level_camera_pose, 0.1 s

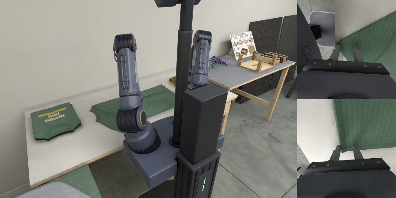R 267 744 1273, 0 100 -1, -53 1 85, 39. L -89 744 900, 0 100 0, -53 0 85, 41. Base. Camera 1589, -1 50 87, 100 3 0
R567686568500600499447501585039 L478686475500600500447500585041 B500500500

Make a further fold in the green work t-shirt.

R567687568500600500447500585039 L478687475500600500447500585041
